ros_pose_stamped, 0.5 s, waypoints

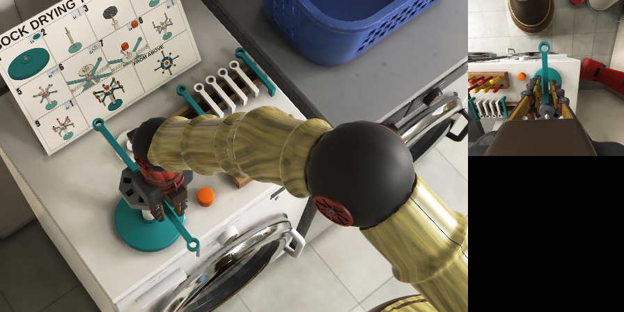R 587 17 225, -1 -1 -100, 23 97 -1, 22. Base. Camera 253 343 1496, 22 -35 -91, -78 -62 5
pose: {position: {x: 0.5865, y: 0.0173, z: 0.2254}, orientation: {x: -0.114, y: -0.993, z: 0.003, w: 0.004}}
gripper: {position: 0.0220}
base: {forward: 0.0000, left: 0.0000, turn_left: 0.000}

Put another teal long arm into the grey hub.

pose: {position: {x: 0.5931, y: 0.0018, z: 0.2546}, orientation: {x: -0.202, y: -0.979, z: 0.003, w: 0.004}}
base: {forward: 0.0002, left: 0.0000, turn_left: 0.000}
